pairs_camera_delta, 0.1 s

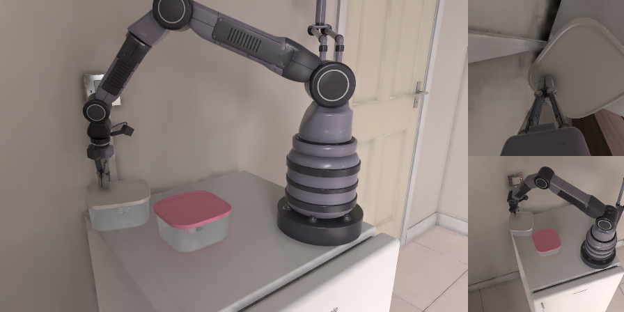R -337 64 884, -11 88 46, 94 24 -23, 0. Camera 1268, -1 -95 -30

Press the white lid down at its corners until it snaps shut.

position x=-1 y=+6 z=+2 rotation rx=-0.1 ry=-0.1 rz=+0.1
